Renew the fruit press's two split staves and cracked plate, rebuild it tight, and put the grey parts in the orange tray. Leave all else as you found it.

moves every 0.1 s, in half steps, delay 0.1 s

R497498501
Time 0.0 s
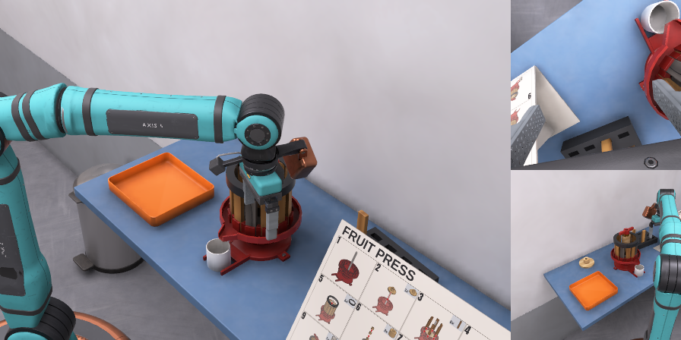C536 R502733528500600500464500593110

R497484503500504500500
R499462504500510500500
R497438518500528500500
R498426540500552500460
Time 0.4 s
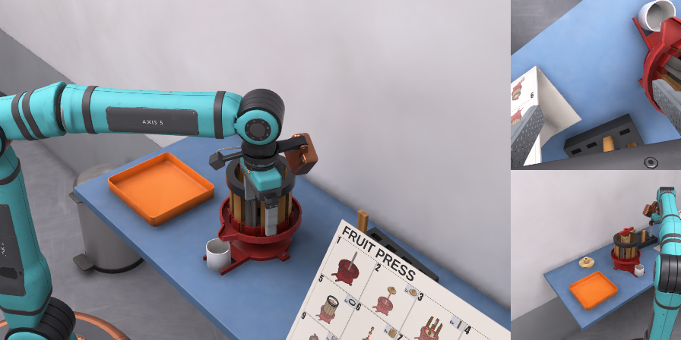C536 R502728529500600500470500596110

R497428564500576500460
R498440579500594500460
R498454584500604500460
R499464582500608500460
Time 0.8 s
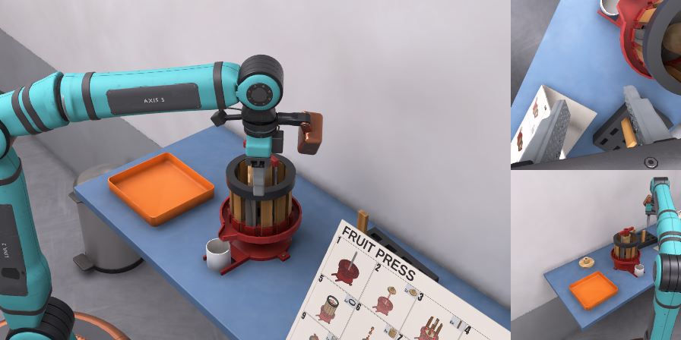C536 R502716542500600500525500597034

R499472581500608500466
R499478580500608500500
R498482582500608500500
R499484582500608500500
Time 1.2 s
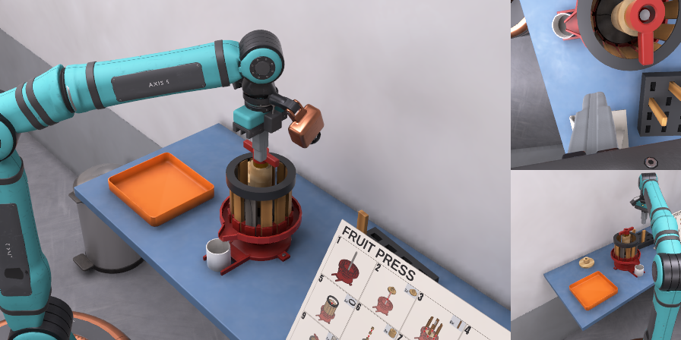C536 R503712557500600500581500558000

R498486585500606500500
R499488590501606498500
R498490595501600498500
R498494596500592500500
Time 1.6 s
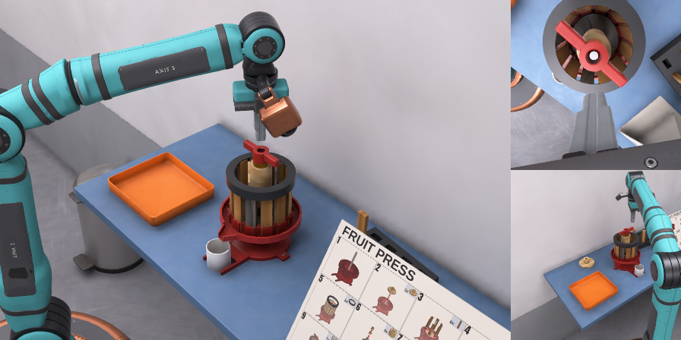C536 R503710574501600499600499494000

R499500584502570502500
R499504567502548502500
R499502542502526499500
hold
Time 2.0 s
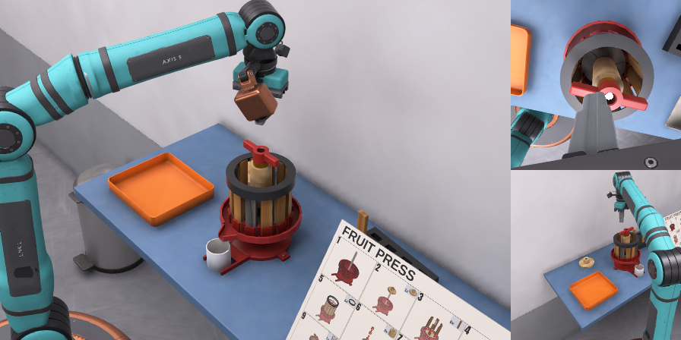C536 R503711587500600500591500460000

R498498505
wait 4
R497496499
hold
hold
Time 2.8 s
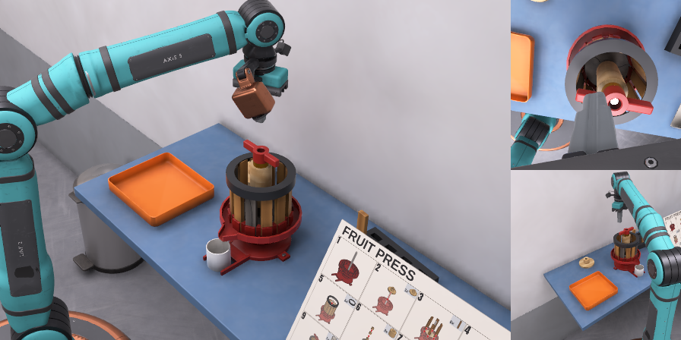C536 R503711588500600500591500459000

hold
R497520499
R497546499
R497570499
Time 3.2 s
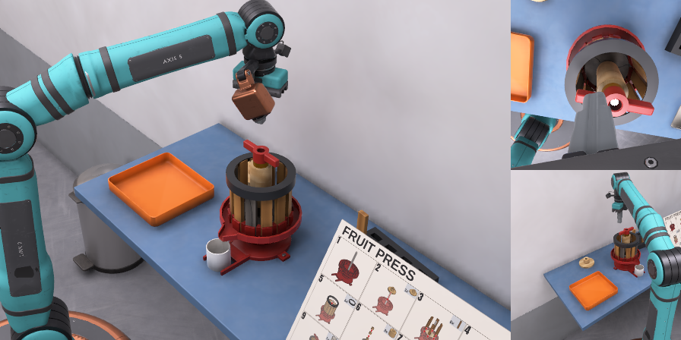C536 R503714588500600500591500459000

R498580501
R498572501
R500554500
R499528498
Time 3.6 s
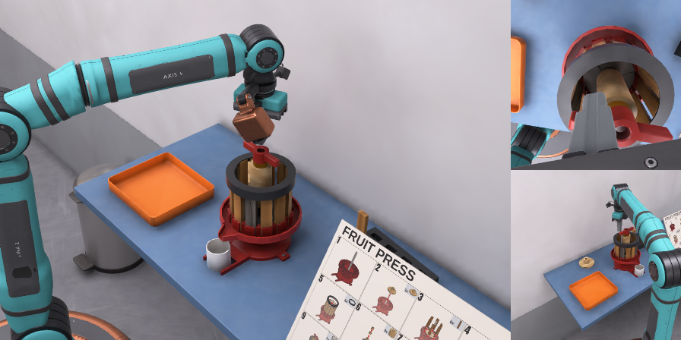C536 R503728588500600500591500459000

R497510499
hold
hold
hold
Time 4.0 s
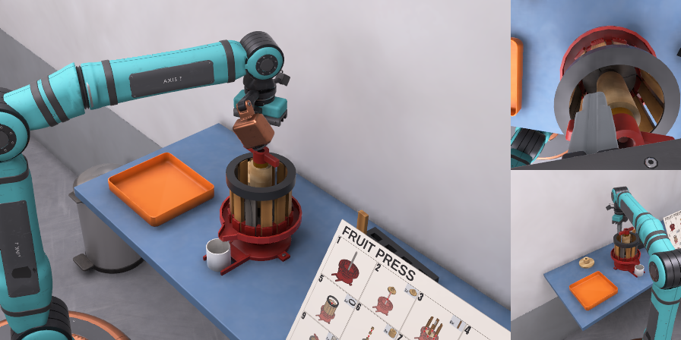C536 R503729588500600500591500459000

R482496495
R464496488
R443494471
R436496452
R458496418
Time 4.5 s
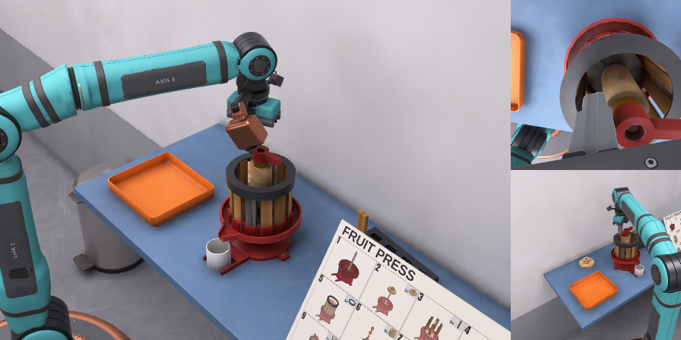C536 R496729585500600500591500459000

R495496392
R551496400
R595498435
R616498498
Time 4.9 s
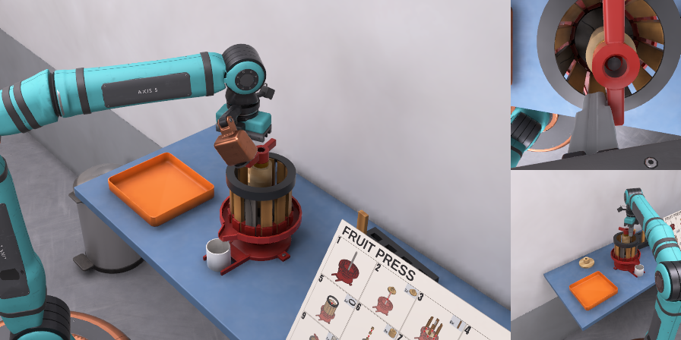C536 R498728568500600501591500459000

R605498556498502501500
R554496603
R497496620
R433494599
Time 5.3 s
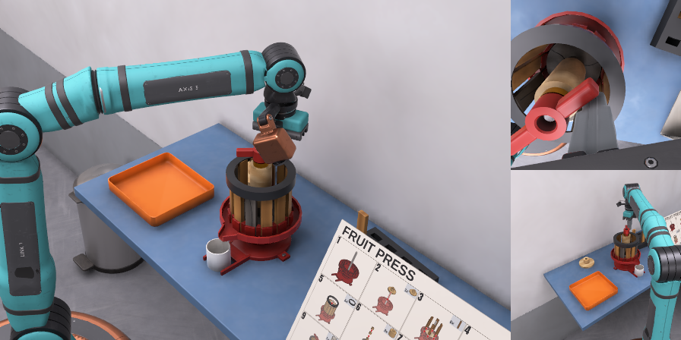C536 R514729578499600500591501458000

R391494559
R379494491
R396494435
R451496393
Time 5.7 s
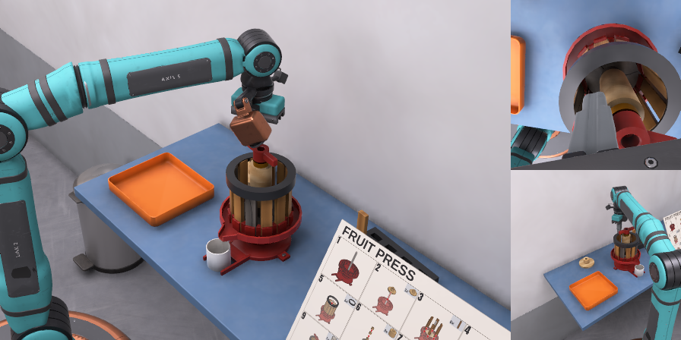C536 R496728586500600500591500458000

R507496382
R569498406
R606498448
R614498513
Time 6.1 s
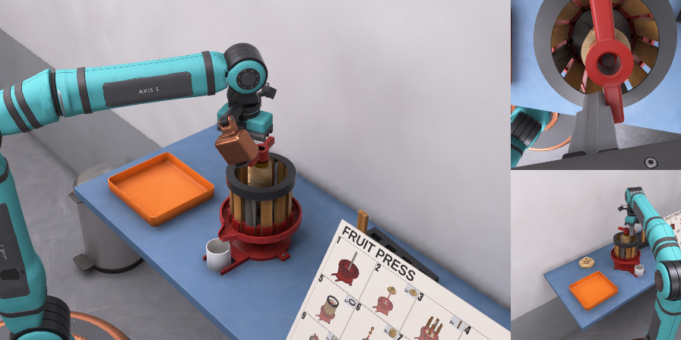C536 R499727568500600501591500458000

R595498568
R540496610
R480494619
R420494589
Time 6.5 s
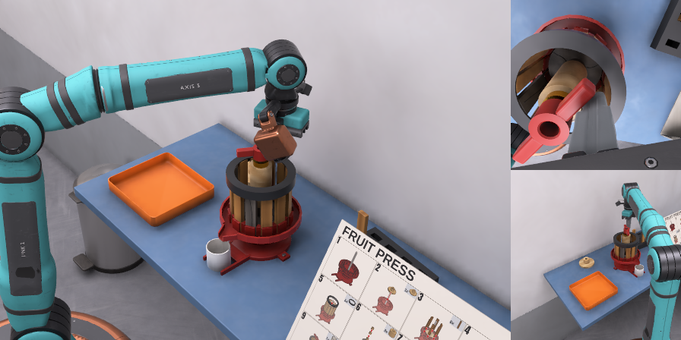C536 R514728580499600500591501458000

R385494542
R383494474
R405494422
R464496389
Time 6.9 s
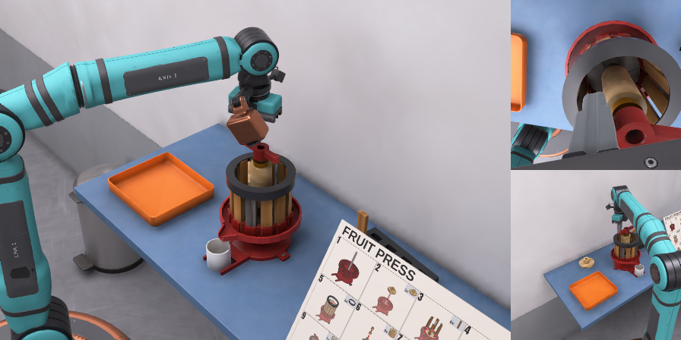C536 R495727585500600500591500458000

R524498385
R583498417
R614498465
R611498530
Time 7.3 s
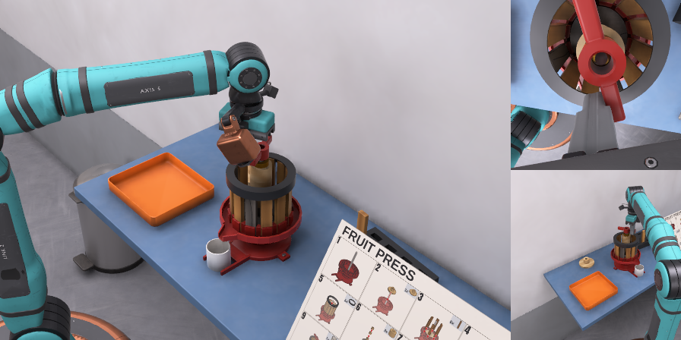C536 R501726567500600501591500458000

R583496580
R521494613
R465494615
R408494577
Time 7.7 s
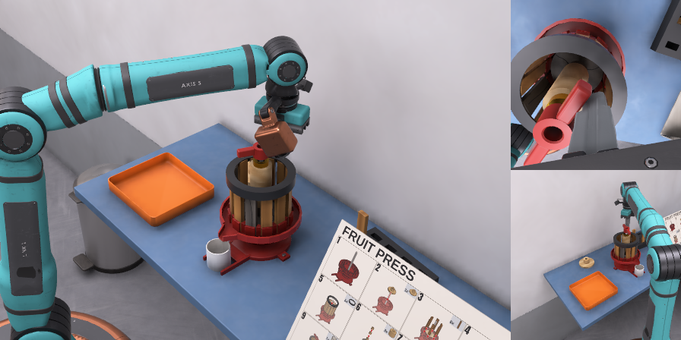C536 R513727581499600500591501458000

R380494526
R387494459
R420496411
R482498385
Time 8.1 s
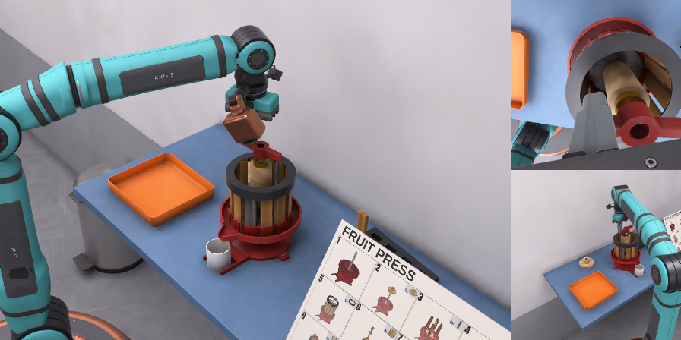C536 R494726584500600500591500458000

R539498389
R592498428
R616498479
R600498544
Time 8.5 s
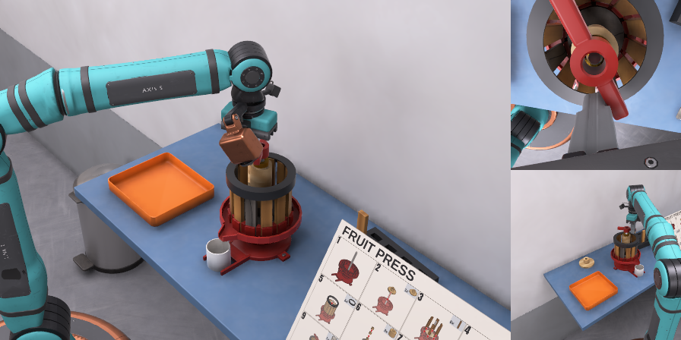C536 R502725567500600501591501458000

R563496588
R514494597
R486496579
R479496545
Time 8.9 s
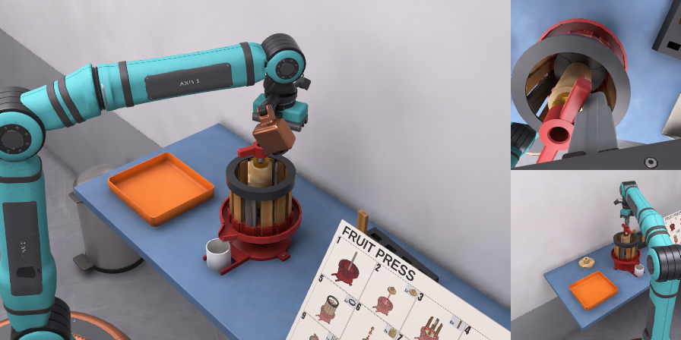C536 R513725581499600500591500458000

hold
hold
R498498501
hold
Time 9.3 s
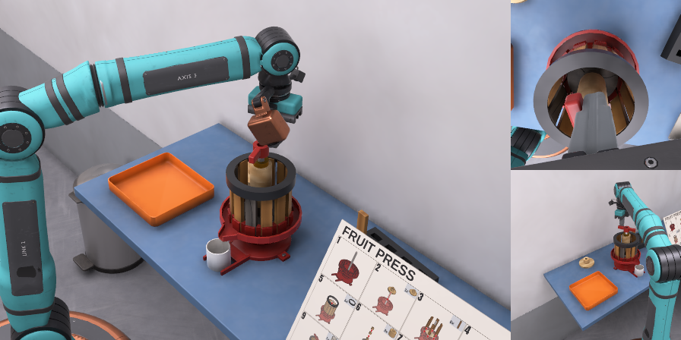C536 R511725585500600500591500458000

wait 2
R497474499
R497452499
R494448496
R487464491500500500540
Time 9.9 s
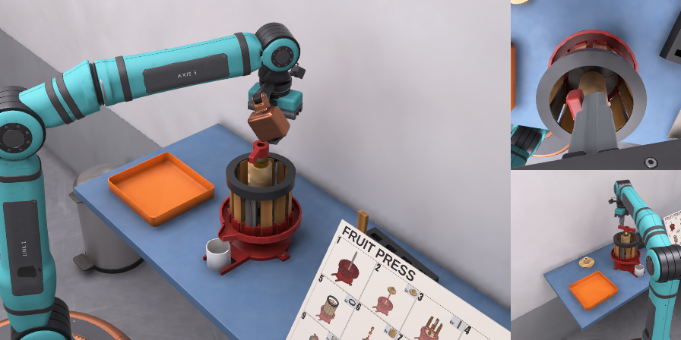C536 R511720584500600500591500458000

R466480469500500500540
R448490454500500500540
R453496460500500500527
R476498480
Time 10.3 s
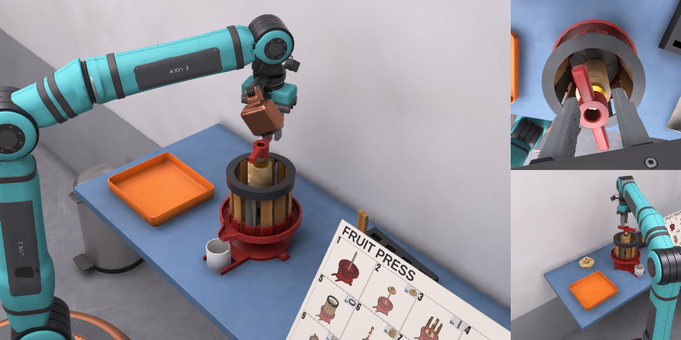C536 R505717579500600500591500458049

hold
R500502500
R497516499
R497532499
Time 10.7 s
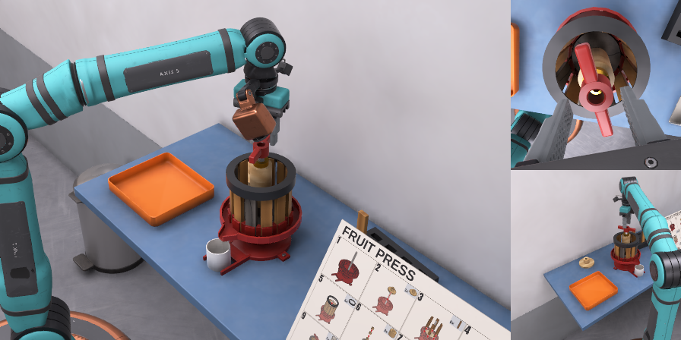C536 R503717578500600500591500458050

R497538499
R497532499
R497518499
hold
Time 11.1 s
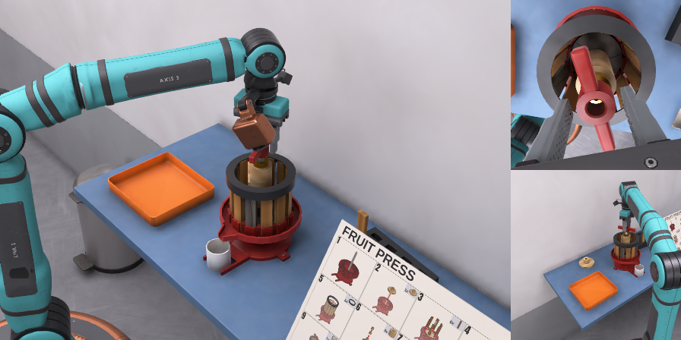C536 R503724577500600500591500458050

hold
R498498501500500500460
R497498499500500500460
R497498499500500500464
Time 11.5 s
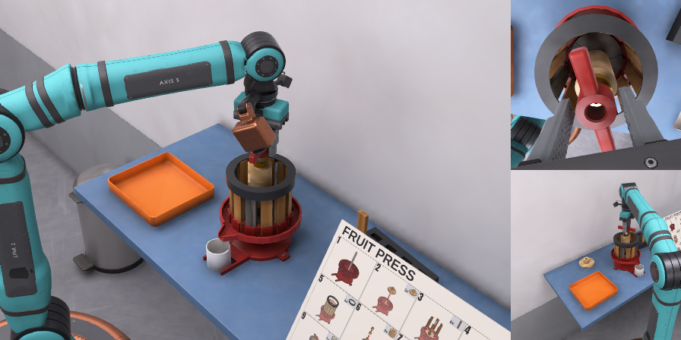C536 R503725577500600500591500458034

hold
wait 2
R496496500500456500500
R496496500500414500500
R496494501500386500500
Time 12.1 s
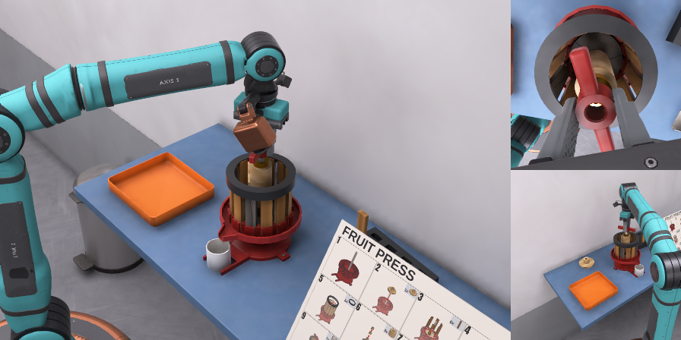C536 R503725577500600500596500472034

R496494501500382500500
R496494500500380500500
R496492501500380500500
R497492501500380500500
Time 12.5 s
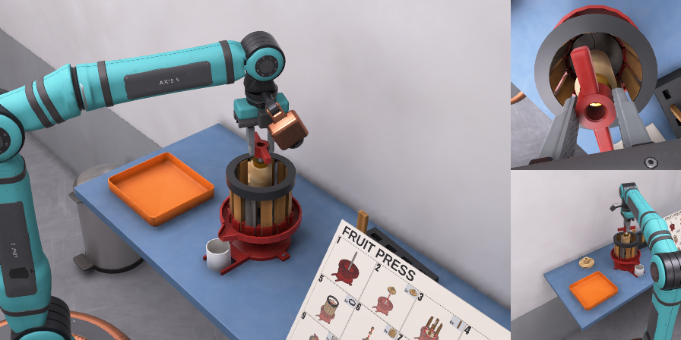C536 R503724577500600500589500546034

R497492501500388500500
R496490501500422500500
R497488500
hold
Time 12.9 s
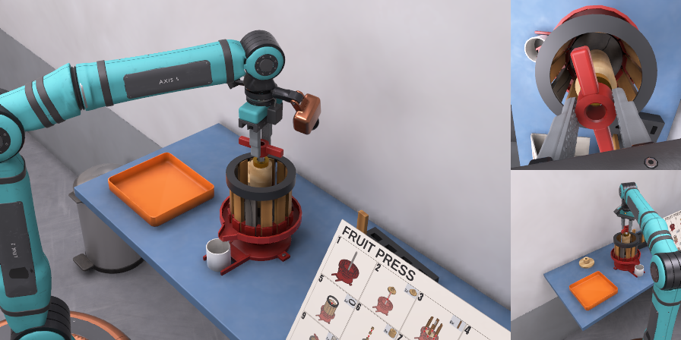C536 R503724577500600499546500589034

R497492499
hold
hold
R498480501
R500468504
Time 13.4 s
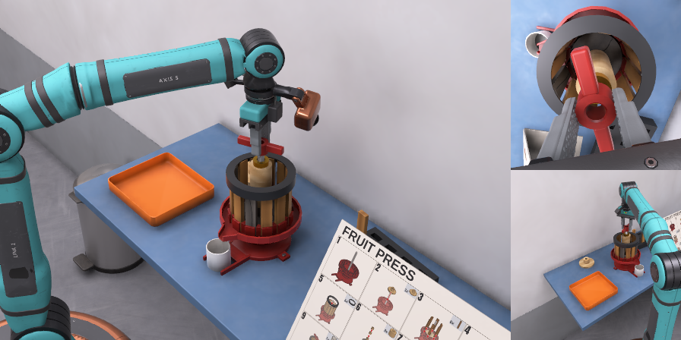C536 R503722577500600500545500589034

R509470522500502500500
R523484547500508500500
R542510580500516500500
R552532601500524500500
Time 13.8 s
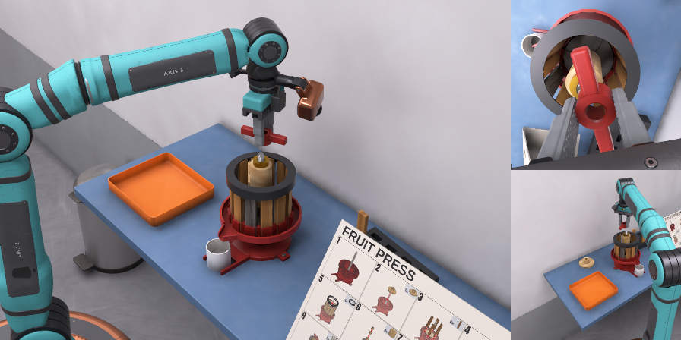C536 R507719585500600499549500587034

R555558611500534500500
R552576609502540499500
R546598595502546499500
R539614581502548499500
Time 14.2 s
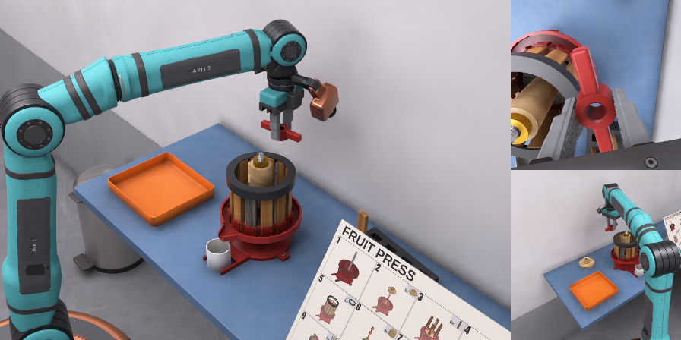C536 R518733605500600499568500573034

R533626565500550500500
R526634551500548500500
R519642538500546500500
R511642527501540498500
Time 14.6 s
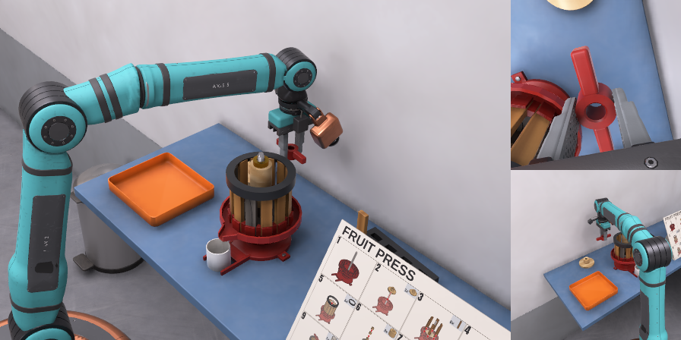C536 R523758616500600499587501549034

R506636517501532498500
R502620510500524500500
R499592502500516500500
R498564499
